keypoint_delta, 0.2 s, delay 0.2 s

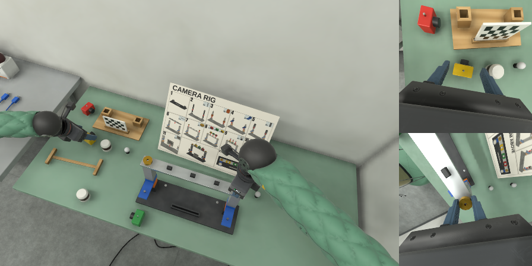R 178 741 291, 0 100 0, 56 0 83, 28. L -396 917 584, 27 87 42, 84 0 -54, 72. Base. Camera 978, 6 83 55, 100 -8 0

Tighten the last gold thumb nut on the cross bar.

R500501500495499491506499508 L500500500 B500500500
